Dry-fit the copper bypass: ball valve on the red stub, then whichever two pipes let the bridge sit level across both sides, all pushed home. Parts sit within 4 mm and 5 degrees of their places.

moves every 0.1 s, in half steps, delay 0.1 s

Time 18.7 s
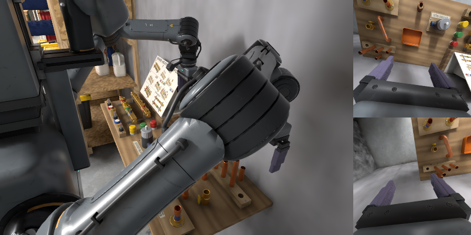C531 R561604368500600500456500590094e517530305 L512604470500600500456500590094e439533452

hold
B500503500
B499512500
B497525500
B495537500
B494547500
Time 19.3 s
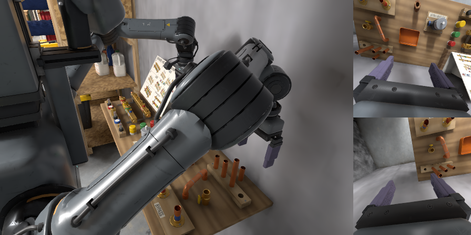C531 R557604374500600500456500590094e515530309 L508604476500600500456500590094e437533456

B494554500
B493559500
B493562500
B493562499
B493560499
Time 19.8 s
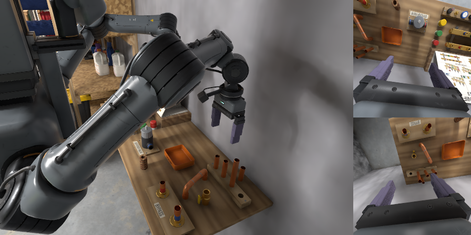C531 R539604401500600500456500590094e498530335 L491604503500600500456500590094e420533482

B493555500
B494547500
B496538500
B497528500
B498516500
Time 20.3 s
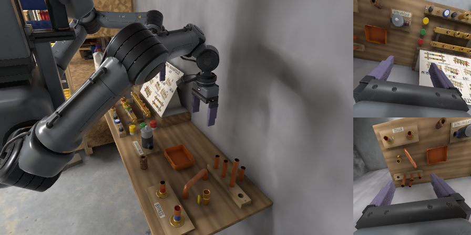C531 R524604425500600500456500590094e481530362 L476604526500600500456500590094e403533508

hold
hold
hold
hold
hold
R504520493500498500460
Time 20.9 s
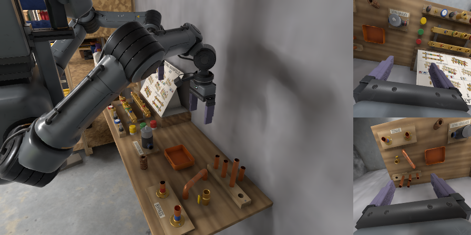C531 R524604425500600500456500590094e480530362 L475604527500600500456500590094e402533509

R505542485500494500460
R508566475500490500460
R512584468500486500500
R514594464500482500500
R514594464500480500464
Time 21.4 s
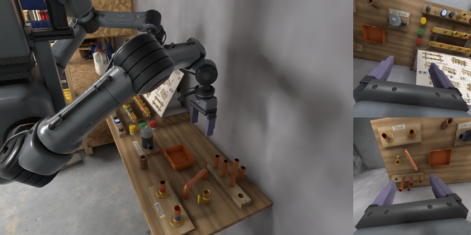C531 R525618420500600500450500586080e487536356 L475604527500600500456500590094e402533509

R514594464500480500500e538552465
R512594463500480500500e541564463
R513596462500480500500e532558467
R514596462501482498500e528558471
R514594464501482498500e527562473
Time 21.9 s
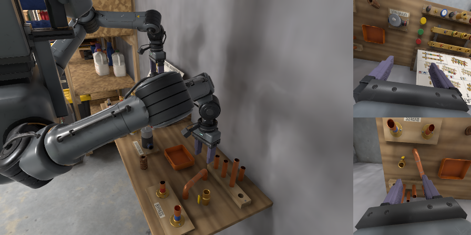C531 R529644410500600500434500575045e496551347 L475604527500600500456500590094e402533509

R513590466500484500500e524566474
R512582468500490500500e519560476
R509570473500494500500e513548482
R507548481e508534488
R505530489e505524491
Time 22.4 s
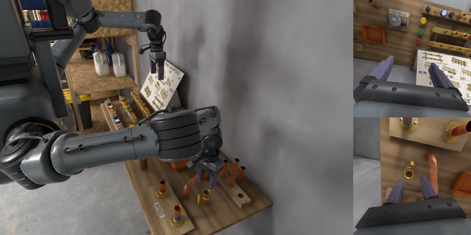C531 R532668401500600500425500566044e502567341 L475604527500600500456500590094e402533509

R503514495
hold
hold
R500500500
R500502500
R501512498
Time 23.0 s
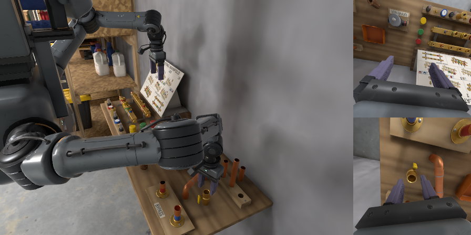C531 R533672399500600500425500566044e503570340 L475604527500600500456500590094e402533509

R501524498
R499532497
R500536500
R500528500
R500518500
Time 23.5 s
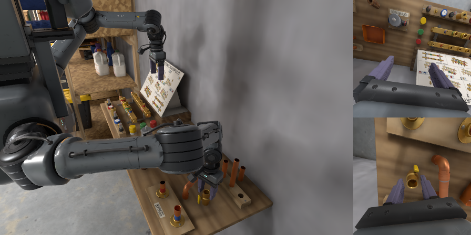C531 R533680399500600500425500566044e504574341 L475604527500600500456500590094e402533509

R500508500
R500504500
hold
R500500500500500500460
R500500500500500500460
R500500500500500500460
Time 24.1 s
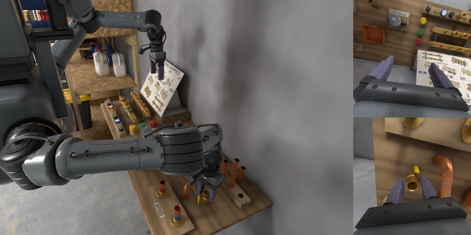C531 R533681399500600500425500566044e504576341 L475604527500600500456500590094e402533509

R500500500500500500460
hold
hold
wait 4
R500480500
R496460500
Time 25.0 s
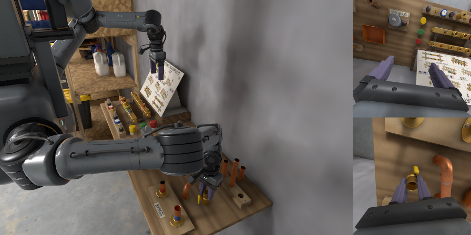C531 R533681399500600500425500566028e504576341 L475604527500600500456500590094e402533509

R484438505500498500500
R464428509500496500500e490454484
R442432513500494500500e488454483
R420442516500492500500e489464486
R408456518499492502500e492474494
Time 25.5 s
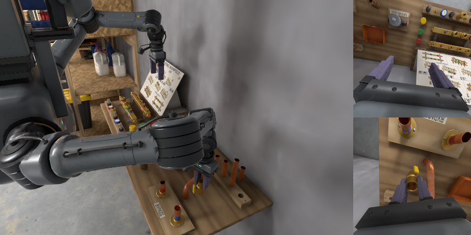C531 R525666401500600500423500564028e502566337 L475604527500600500456500590094e402533509

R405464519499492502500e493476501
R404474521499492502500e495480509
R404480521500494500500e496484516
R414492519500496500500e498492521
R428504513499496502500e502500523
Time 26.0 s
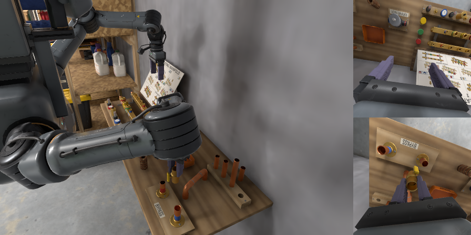C531 R499656406501600500419501558028e500560338 L475604527500600500456500590094e402533509

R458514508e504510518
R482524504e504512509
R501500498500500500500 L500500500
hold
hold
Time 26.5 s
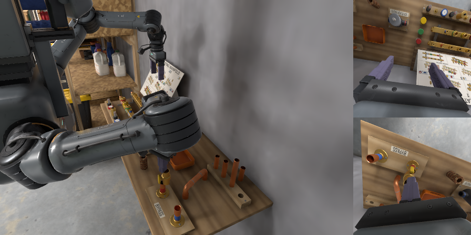C531 R490657408501600499418501557000e500560342 L475604527500600500456500590094e403533509

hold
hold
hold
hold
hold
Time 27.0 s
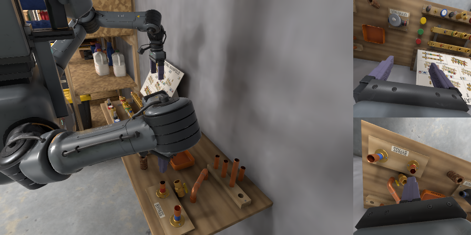C531 R490657408501600499418501557000e500560341 L475604527500600500456500590094e403533509

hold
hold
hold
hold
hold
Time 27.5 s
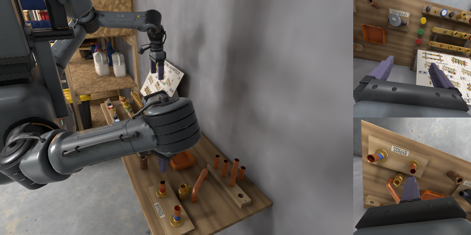C531 R490657408501600499418501557000e500560341 L475604527500600500456500590094e403533509

R514512498500500500540
R531524496500500500540
R550538494500502500540
R564546492502502501540
R564546492502500501528
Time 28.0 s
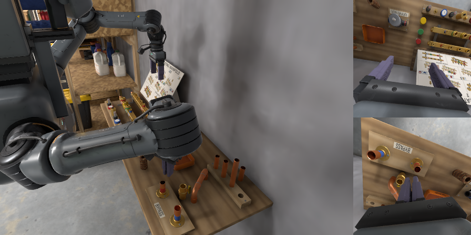C531 R496662408501600499418501557016e501563341 L475604527500600500456500590094e403533509

R555540494500500500500
R538528495
R524518497
R512508499
hold
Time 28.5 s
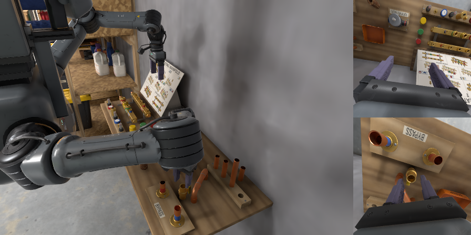C531 R509671406500600500418500558044e503569340 L475604527500600500456500590094e403533509

hold
hold
R500512500
R502526501e503508508
R500536500
R500538500
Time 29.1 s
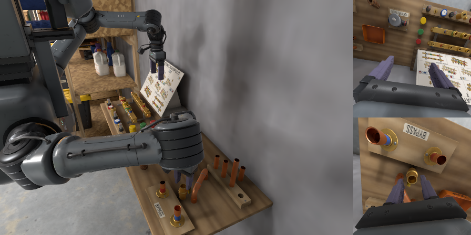C531 R510674406500600500418500558044e503571341 L475604527500600500456500590094e403533509

R498532499
R500520500
R502508501
hold
hold
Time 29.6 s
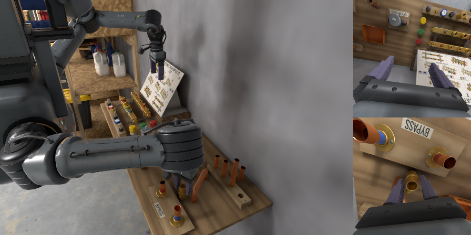C531 R510681406500600500418500558044e504575343 L475604527500600500456500590094e403533509

R498500499500500500460
R500500500500500500460
R500500500500500500460
hold
hold
R501500498500500500465
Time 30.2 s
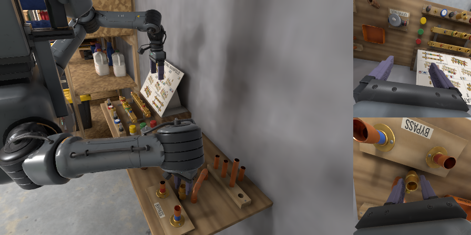C531 R510681406500600500418500558034e504575343 L475604527500600500456500590094e402533509

hold
hold
hold
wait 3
R500482500
R500462500500498500500
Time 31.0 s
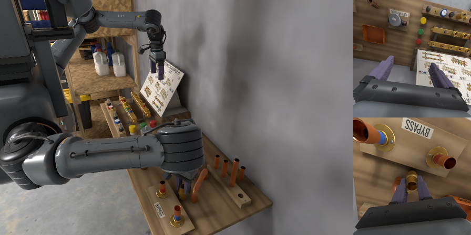C531 R510681406500600500418500558028e504575342 L475604527500600500456500590094e402533509

R501458503500478500500
R499466502500456500500e494468499
R495470502500446500500e493466501
R496472500500440500500e493470501
R493476501500438500500e493474501
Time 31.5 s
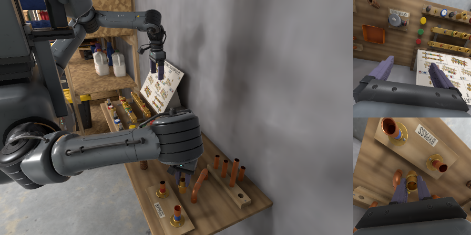C531 R509671406500600500404500527028e503567341 L475604527500600500456500590094e402533509

R493476501500438500500e493476501
R493478501500438500500e493476501
R490478502500438500500e493476501
R490480502500438500500e492476503
R491482500500440500500e492476503
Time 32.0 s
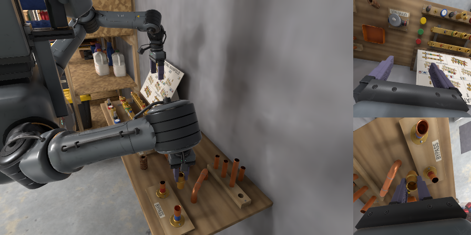C531 R507665406500600500405500468028e501561341 L475604527500600500456500590094e402533509

R488480501500438500500e493482501
R488482501500438500500e498498495
R490482502500438500500e499500497
R488482501500438500500
R487482503500438500500
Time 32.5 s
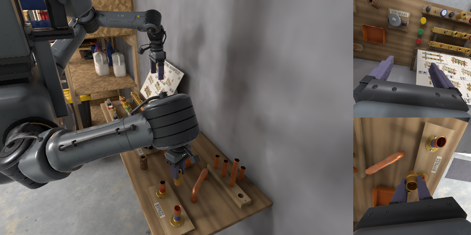C531 R504660407500600500440500420028e499557341 L475604527500600500456500590094e403533509

R486484502500438500500
R486484502500438500500
R486486502500438500500e490478506
R486486502500440500500e488476505
R484484501500438500500e489478504
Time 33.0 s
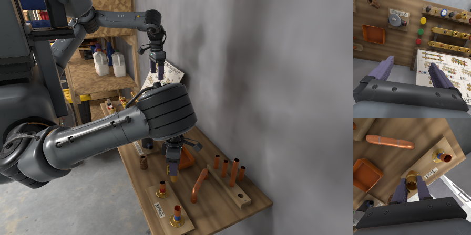C531 R500656407500600500501500400028e497551342 L475604527500600500456500590094e402533509

R484486501500438500500e490480502
R483486503500438500500e491482504
R479488503500438500500e491482504
R479490503500440500500e490482506
R477496502500438500500e492486507
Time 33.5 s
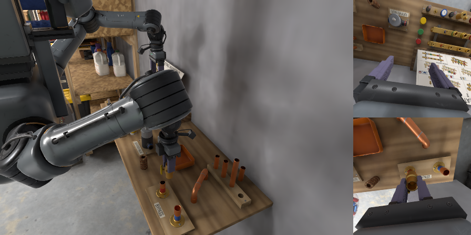C531 R495653408500600500553500415028e495547342 L475604527500600500456500590094e402533509

R476502503500440500500e500502504
R477516502499452502500e512520504
R481528502499464502500e514524507
R492530503500480500500e511518510
R497526501e507514508
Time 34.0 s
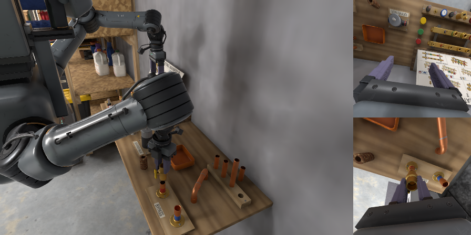C531 R489657408500600500585500447028e496548344 L475604527500600500456500590094e402533509

R500516500e504508504
hold
L500500500
R500498500
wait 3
R500500500
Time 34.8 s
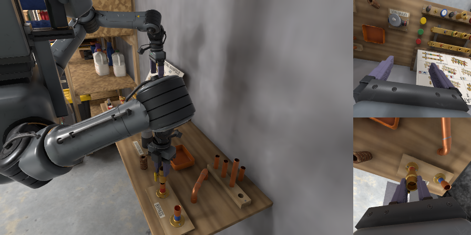C531 R489660408500600500585500447028e497550346 L475604527500600500456500590094e402533509

R501502498
R499504497
R499506497
R498508499499500502500
R500508500
R500508500
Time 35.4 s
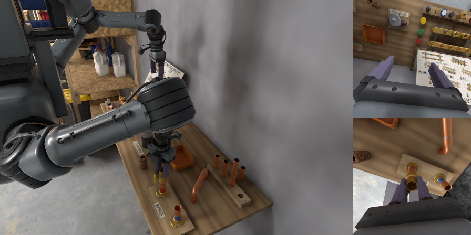C531 R489661408500600499585500447028e497551346 L475604527500600500456500590094e402533509

R500508500
R500508500
R500508500
R500508500
R500510500
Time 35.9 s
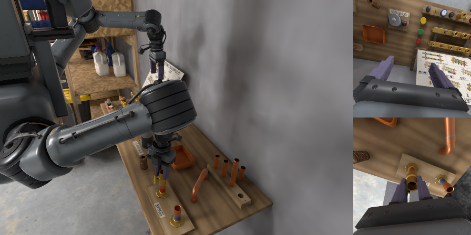C531 R489664408499600499585500447028e498553347 L475604527500600500456500590094e402533509

R501510498
R501508498
R500506500
R500508500
R500508500
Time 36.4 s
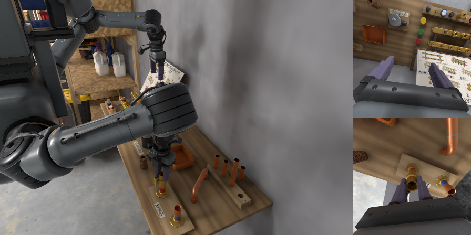C531 R489666408499600499585500447028e498555348 L475604527500600500456500590094e402533509

R500508500
R500510500
R500500500
hold
hold
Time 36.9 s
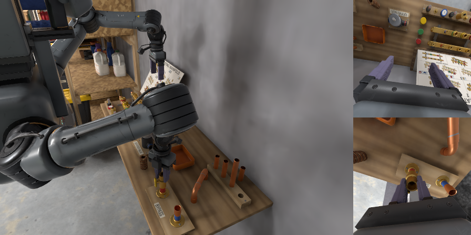C531 R489667408499600499585500447028e499555348 L475604527500600500456500590094e402533509

hold
hold
hold
R500500500500500500516
hold
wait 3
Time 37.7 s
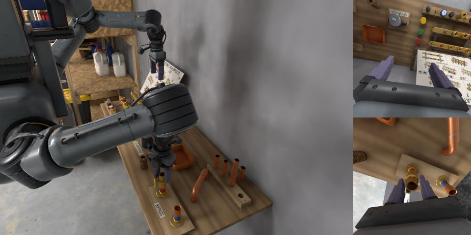C531 R489667408499600499585500447044e499555348 L475604527500600500456500590094e402533509

hold
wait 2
R500482500
R502460501500502500500
R513448505501510498500
R529448510504520497500
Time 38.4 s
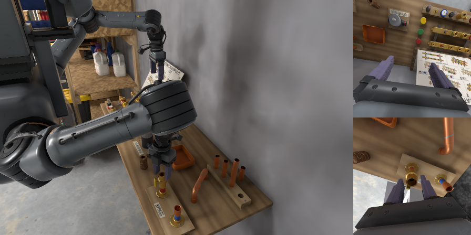C531 R489661408500600499584500446044e498553346 L475604527500600500456500590094e402533509

R557458520504536497500
R584474529504548496500e499498506
R595488534505556494500e503506520
R596498533505560494500e507516526
R596506531505560491500
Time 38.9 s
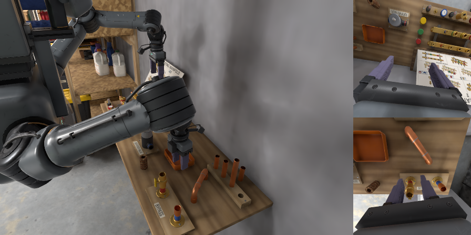C531 R509653415504600503555500416044e497551346 L475604527500600500456500590094e402533509

R596510531503560490500
R596510531503560490500
R598512532501560489500
R598516532500558491500
R596518531500552491500
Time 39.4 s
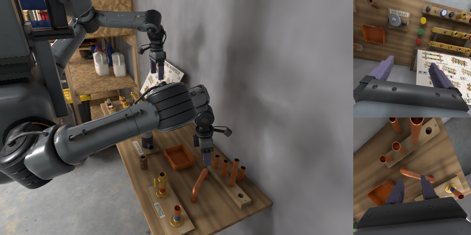C531 R536656423513599500500500400044e499559358 L475604527500600500456500590094e402533509

R587516528499536493500
R573514524498520495500
R553512520500508496500
R532508512501502498500
R515504505
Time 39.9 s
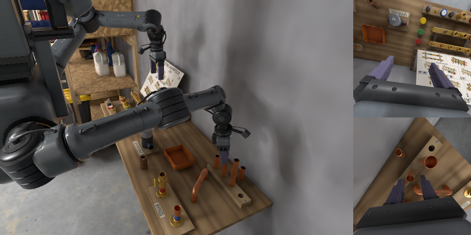C531 R555660429516599496476500403044e497570377 L475604527500600500456500590094e402533509

hold
hold
hold
R502516501
R504534502
R502546501e504540506
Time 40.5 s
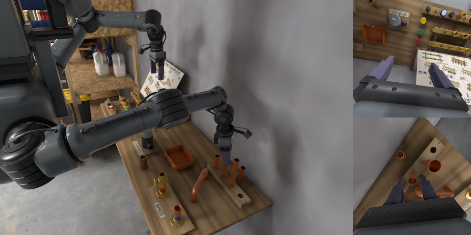C531 R557662430517599496476500403044e496574380 L475604527500600500456500590094e402533509

R503550499e504548504
R504542497
R503528499
R502514501
hold
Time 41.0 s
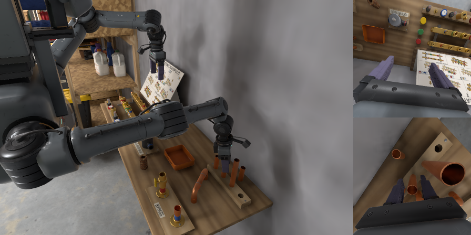C531 R557672430517599496476500403044e496582381 L475604527500600500456500590094e402533510

hold
R501500498500500500460
R501500498500500500460
R500500500498500499460
R499500502500500500461
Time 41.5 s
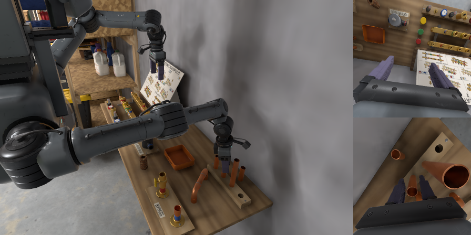C531 R558673430517599496476500403031e497582381 L475604527500600500456500590094e402533510

hold
R500500500500500500500
hold
hold
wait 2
R500482500
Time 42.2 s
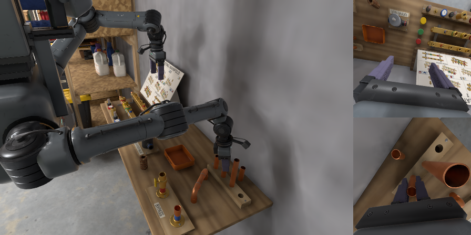C531 R558673430517598496476500403021e496583382 L475604527500600500456500590094e402533510

R498464499
R496452496
R488454485500502500500
R467458463499508502500
R449462445499510502500
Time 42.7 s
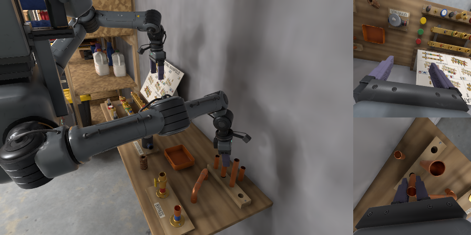C531 R556664428517598496475500403021e498576377 L475604527500600500456500590094e402533510

R439466434500512500500
R437468430500514500500e508452405
R434472426499516502500e499450414
R432476425499518502500e495460417
R432478425501518503500e488458422
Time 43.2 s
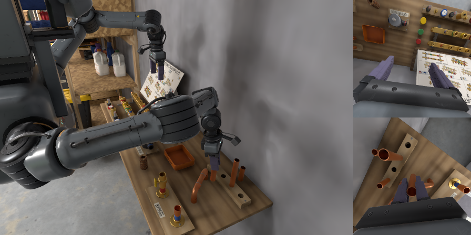C531 R540655411517598494464500407021e501563351 L475604527500600500456500590094e402533510

R431480425499516502500e484464425
R431482425499516502500e485478423
R432484425499516502500e481476427
R432486425499514502500e474472431
R433488428499512502500e474482431
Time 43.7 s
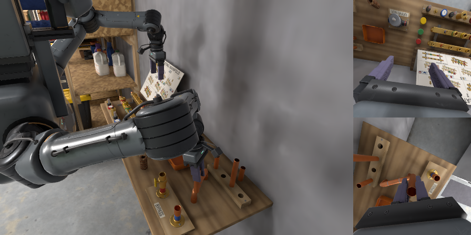C531 R521649391516598492450501414021e497554330 L475604527500600500456500590094e402533510

R440496436499508502500e480496438
R453504447
R472512468499502502500
R488518487
R496514498
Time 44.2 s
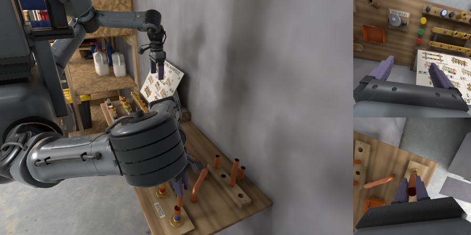C531 R507649375515598491445501417021e492553315 L475604527500600500456500590094e402533510

hold
hold
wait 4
R500500500502500501500
R500502500504500504500
R500502500507500508500
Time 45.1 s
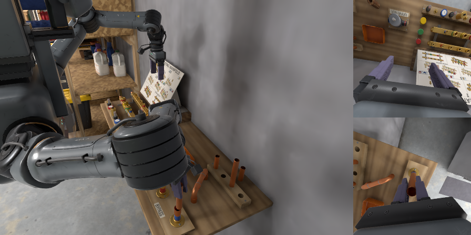C531 R507651375514599491444500417021e492554314 L475604527500600500456500590094e402533510

R500502500506500510500
R498506499505500507500
R500508500
R500510500
R500510500
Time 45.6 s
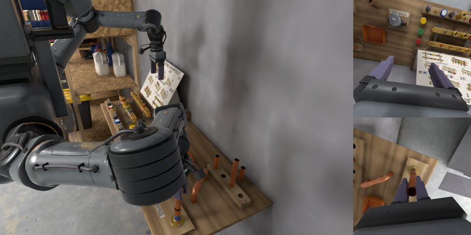C531 R507652375508600496445501417021e492557310 L475604527500600500456500590094e402533510

R500508500
R500508500
R500510500
R499512502
R499508502
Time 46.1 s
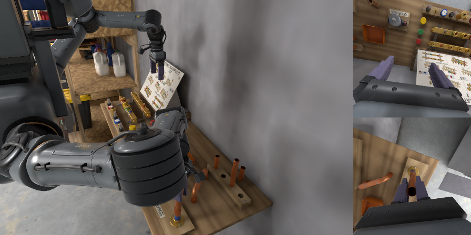C531 R507655375508600496445501417021e492558311 L475604527500600500456500590094e402533510

R500508500
R500510500
R499512502
R500500500
hold
